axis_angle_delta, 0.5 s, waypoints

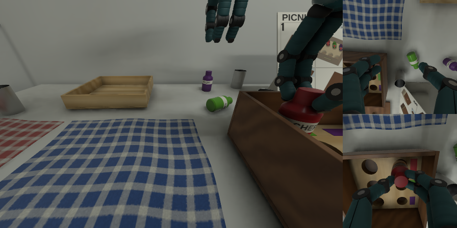R 339 -178 931, 0 0 -100, 100 1 0, 16, tips 0 -17 145, 12 17 146, -12 16 146. L 478 -87 1004, 0 0 -100, 100 0 0, 74, tips 0 46 146, 12 -45 147, -12 -45 147. Base. Head 0 30. Camera 193 0 986, 87 0 -50, 0 -100 0

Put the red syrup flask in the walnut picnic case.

right position: 0.0 -0.3 -1.1; rotation: -0.01 -1.00 -0.01 1.8; gripper: 0.2; thumb: 0.0 0.9 -0.3; index: 0.0 -0.8 -0.3; middle: 0.0 -0.6 -0.2
left position: 0.0 -0.1 0.1; rotation: 0.36 0.41 -0.84 0.7; gripper: 7.4; thumb: 0.0 -0.1 0.0; index: 0.0 0.0 0.0; middle: 0.0 0.0 0.0
